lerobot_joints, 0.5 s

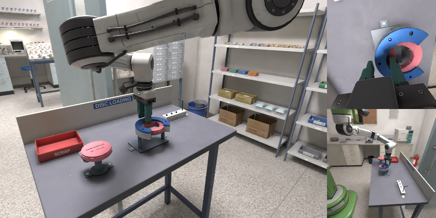R joints -57 78 106 104 -74 -77 39, 738 16 116, 0 0 -100, -100 0 0, 40. Torso joints 569. Base. Camera 123 438 441, 71 -61 -36, -64 -76 2
{"j1.pos": -56.8, "j2.pos": 77.8, "j3.pos": 106.3, "j4.pos": 104.0, "j5.pos": -73.8, "j6.pos": -77.4, "j7.pos": 39.3, "grip.pos": 42, "t1.pos": 568.8, "forward.pos": 0.0, "left.pos": 0.0, "turn_left.pos": 0.0}

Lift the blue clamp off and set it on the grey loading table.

{"j1.pos": -56.6, "j2.pos": 77.4, "j3.pos": 106.6, "j4.pos": 103.5, "j5.pos": -73.3, "j6.pos": -77.1, "j7.pos": 39.4, "grip.pos": 0, "t1.pos": 568.8, "forward.pos": 0.0, "left.pos": 0.1, "turn_left.pos": 0.0}
